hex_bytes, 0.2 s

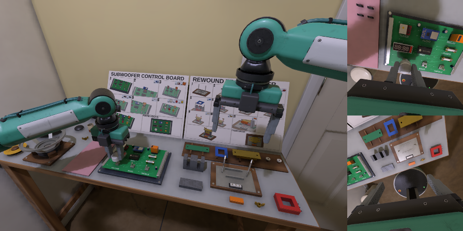R 165 233 325, 0 100 0, 92 0 -38, 110. L -207 409 425, 0 100 0, 98 0 -21, 31. Base. Camera 479, 0 50 87, 100 0 0

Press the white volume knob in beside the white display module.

8008008008008008000008047FC820800800800FDF800800800
